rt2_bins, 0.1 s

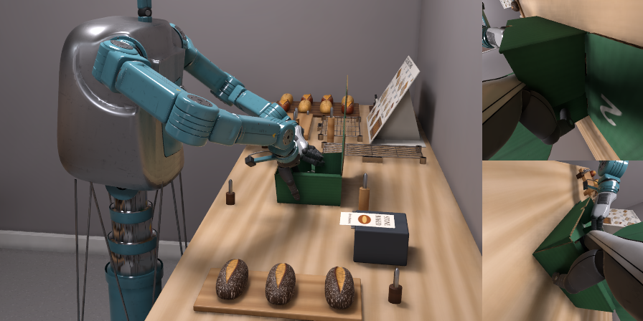R 488 -103 25, 31 0 -95, 0 100 0, 13, tips 15 38 122, 21 66 125, 4 66 125. L 558 136 45, 88 6 -47, -3 100 7, 0, tips 19 -36 106, 20 -50 107, 6 -45 62. Base. Camera 589 -1724 593, -15 95 -28, 99 15 0

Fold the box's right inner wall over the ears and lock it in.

0 128 128 128 128 128 128 255 128 128 128 128 128 128 128 128 128 128 128 128 128 128 128 255 128 128 128 128 128 128 128 128 128 128 128 128
